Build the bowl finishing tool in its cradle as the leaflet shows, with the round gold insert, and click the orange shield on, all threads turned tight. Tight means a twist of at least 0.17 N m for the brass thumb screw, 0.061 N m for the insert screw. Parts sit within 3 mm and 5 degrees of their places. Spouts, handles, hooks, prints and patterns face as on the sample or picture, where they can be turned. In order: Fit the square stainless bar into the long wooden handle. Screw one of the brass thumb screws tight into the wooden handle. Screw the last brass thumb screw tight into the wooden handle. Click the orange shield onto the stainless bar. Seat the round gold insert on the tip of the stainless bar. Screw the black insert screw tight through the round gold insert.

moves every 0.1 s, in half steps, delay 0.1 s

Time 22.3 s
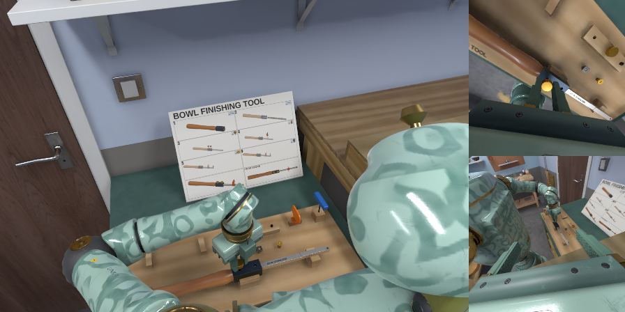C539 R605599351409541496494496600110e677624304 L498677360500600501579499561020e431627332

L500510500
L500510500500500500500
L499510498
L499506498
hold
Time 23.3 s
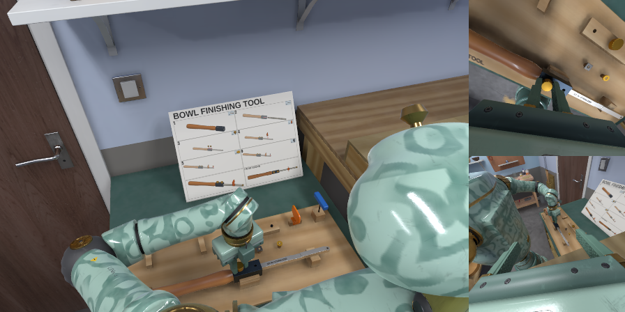C539 R605599351409541496494496600110e677624304 L498680360500600501590499544020e430627332

L500500500500616500500
L500500500500616500500
L499500498500616500500
L499500498500616500500
L499500498500616500500
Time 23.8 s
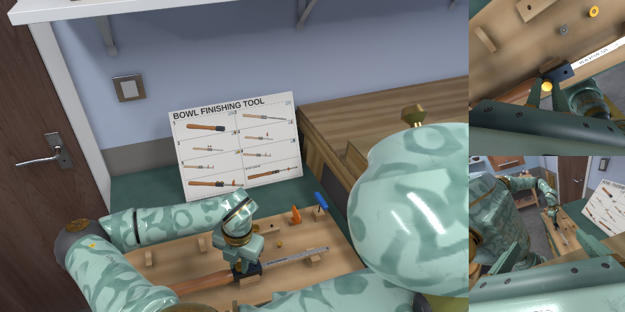C539 R605599351409541496494496600110e677624304 L498680360501600501583500445020e429619335

L500500500500616500500
L500500500500614500500
L500500500500614500500
L499500498500614500500
L499500498502616499500
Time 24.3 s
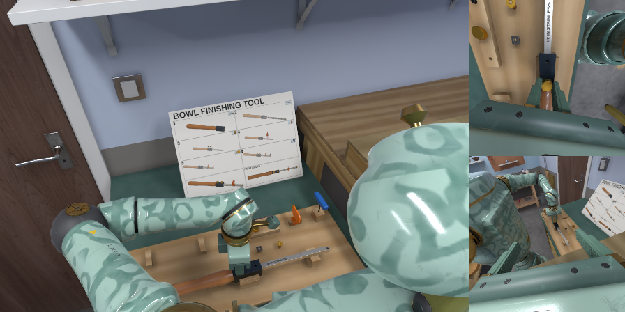C539 R605599351409541496494496600110e677624304 L498680360500600501485501401020e430609338

L499500498502616499500
L499500498500616500500
L500500500500616500500
L500500500500616500500
L499500498502614499500
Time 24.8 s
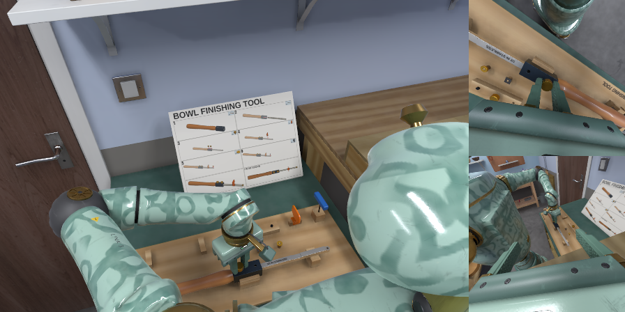C539 R605599351409541496494496600110e677624304 L498680359500600500411500454020e431603340

L499500498502614499500
L499500498500608500500
L500500500499570498500
L500500500499528498500
hold
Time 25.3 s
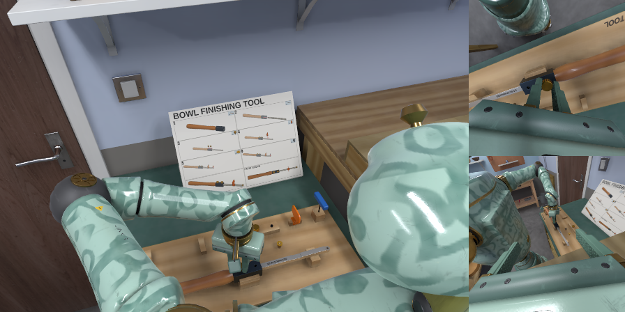C539 R605599351409541496494496600110e677624304 L498680359500600500406500533020e433597341

hold
L499500498502500499514
hold
hold
hold
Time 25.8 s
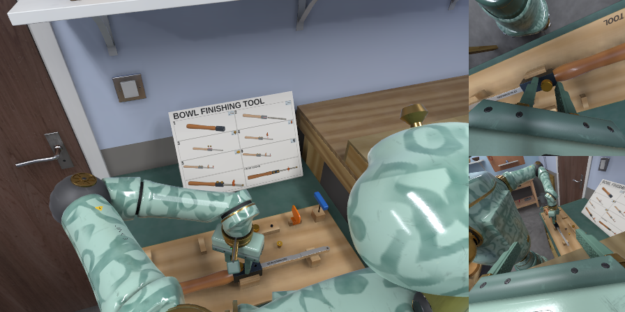C539 R605599351409541496494496600110e677624304 L498680359500600501406499534034e433597341

L500498500499492498500
L500498500499456498500
L500500500500416500500
L500500500498396501500
L500500500500392500500
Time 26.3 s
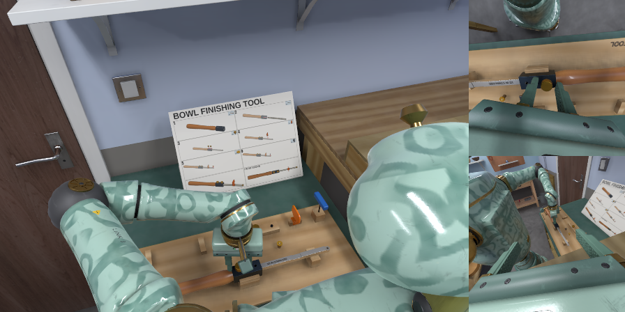C539 R605599351409541496494496600110e677624304 L498680359500600501400500495034e432599341

L499500498500392500500
L499500498500392500500
L500500500500392500500
L500500500500390500500
L500498500500390500500
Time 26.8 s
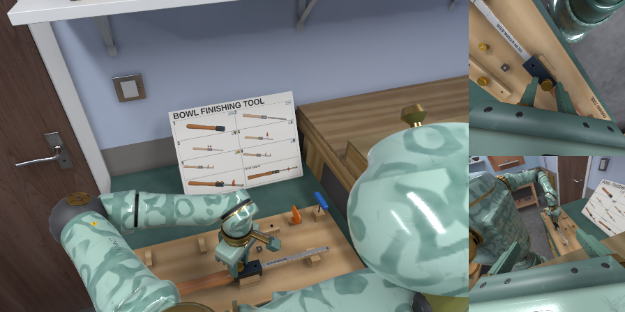C539 R605599351409541496494496600110e677624304 L498680359500600501457501410034e430607338

L500498500500392500500
L500500500500392500500
L499500498500390500500
L499500498500390500500
L500500500500392500500
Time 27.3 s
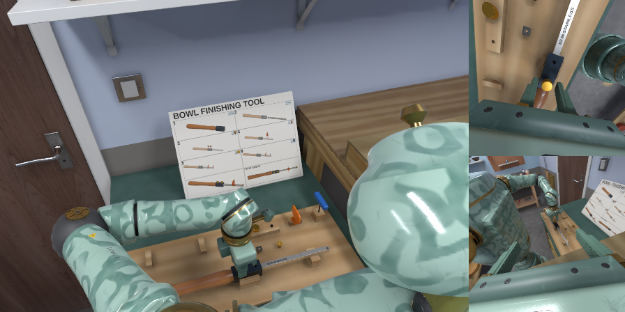C539 R605599351409541496494496600110e677624304 L498680359500600501542501409034e430613337

L500500500500392500500
L500500500500392500500
L500500500500392500500
L500500500500392500500
L499500498500392500500
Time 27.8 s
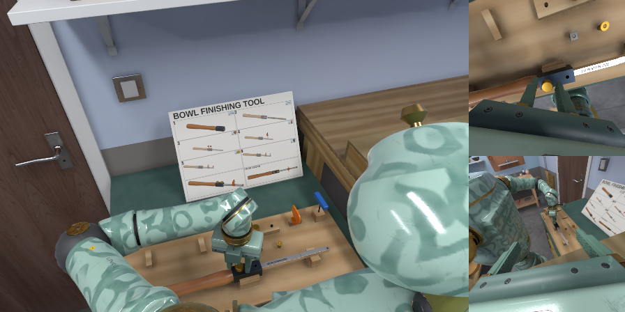C539 R605599351409541496494496600110e677624304 L498680360501600501599500484034e429620334

L499500498500392500500
L500498500498390501500
L502498499498390501500
L500500500500392500500e504518494
L499500498501392502500e499504498
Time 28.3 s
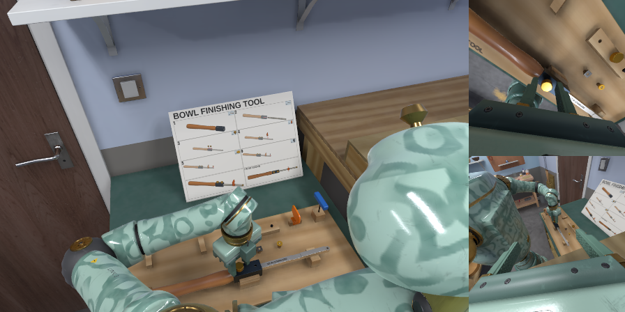C539 R605599351409541496494496600110e677624304 L498680360501600500568499574034e430628332

L499500498500392500500e502502499
L500500500500392500500e502504499
L500500500500390500500e500502500
L500498500498398501500
L499498498498434501500
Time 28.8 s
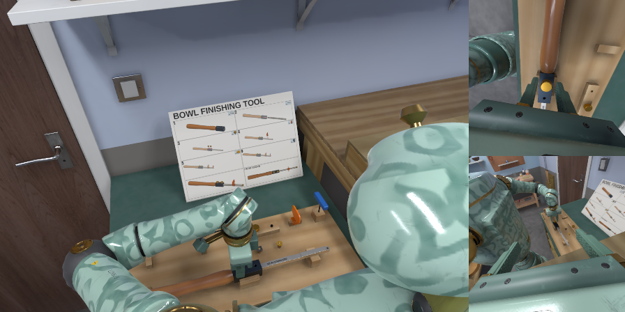C539 R605599351409541496494496600110e677624304 L498680360500600501469499595034e431630331

L499500498500474500500
hold
hold
L502500499500502500495
L501500497500502500466
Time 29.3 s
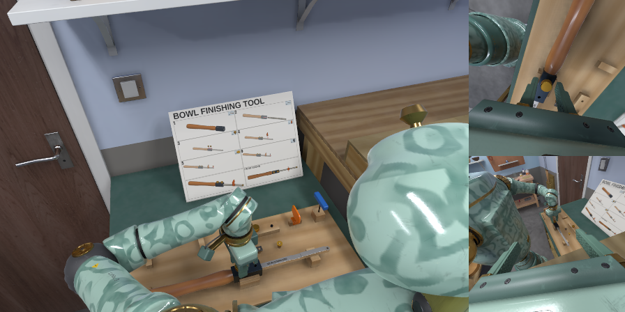C539 R605599351409541496494496600110e677624304 L498680360500600501458499591034e431631331

hold
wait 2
L499498498500506500500
L499498498500542500500
L499498498500584500500
L499498498500606500500
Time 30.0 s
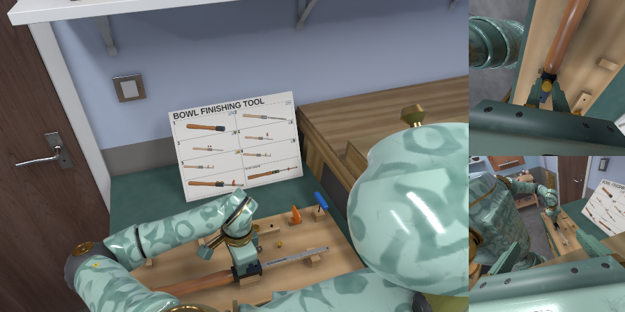C539 R605599351409541496494496600110e677624304 L498680359500600501469499595020e431630331

L499498498500608500500
L499498498500608500500
L499498498500608500500
L499498498500610500500
L499498498500610500500
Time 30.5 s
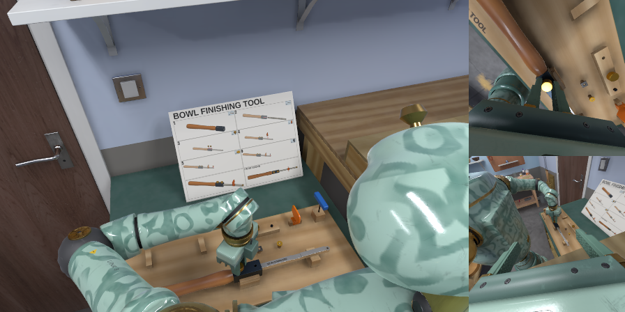C539 R605599351409541496494496600110e677624304 L498680360500600501561499580020e430622334

L499498498500608500500
L499498498500608500500
L499498498499608498500
L499498498499608498500e498468507
L499498498500610500500
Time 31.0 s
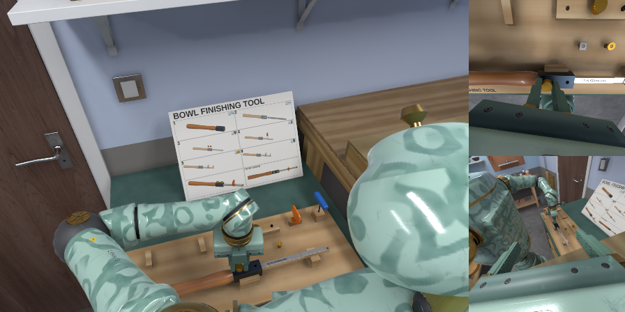C539 R605599351409541496494496600110e677624304 L498680360500600501600500494020e430615336

L499498498502610499500
L497498499499610498500
L497498499500608500500
L497498499500608500500
L497498499500610500500
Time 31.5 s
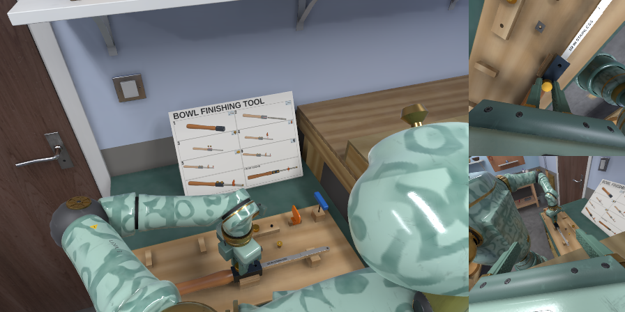C539 R605599351409541496494496600110e677624304 L498680360500600501551500414020e430607338

L497498499500610500500
L497498499500608500500e507466508
L497498499500608500500
L497498499502608499500
L497498499502610499500
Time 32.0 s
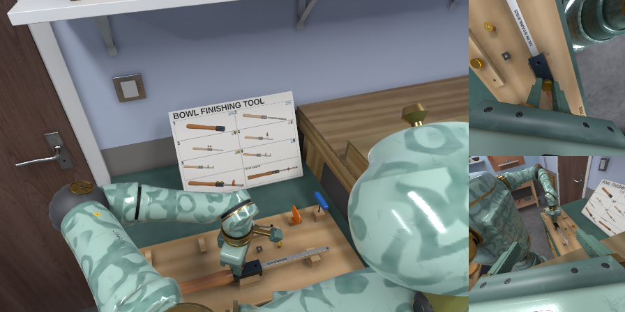C539 R605599351409541496494496600110e677624304 L498680359500600501457501410020e432600340

L498498501500610500500
L498498501500608500500
L498498501502608499500
L499498498502608499500
L500498500502602499500
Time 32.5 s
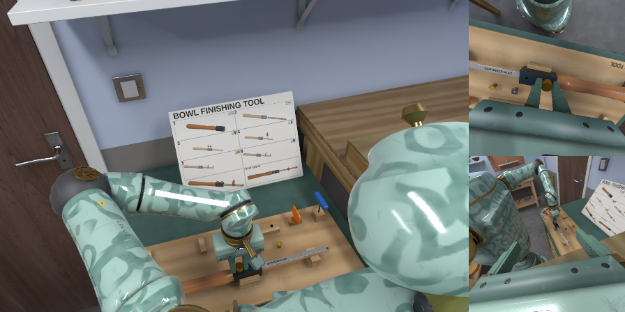C539 R605599351409541496494496600110e677624304 L498681359500600501400500495020e435592343

L500498500502566499500
L498498501502526499500
hold
hold
L499498498500500500510
